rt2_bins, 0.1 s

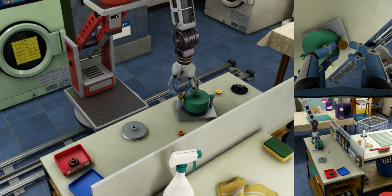R 734 -16 97, 0 0 -100, -76 -65 0, 30, tips 18 -23 146, 18 23 147, -18 22 146, -18 -21 146. Base. Camera 1548 -766 911, -65 45 -61, 57 82 0

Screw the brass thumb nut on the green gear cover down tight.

0 126 126 128 128 128 167 193 128 128 128 128 128 128 128 128 128 128 128 128 128 128 128
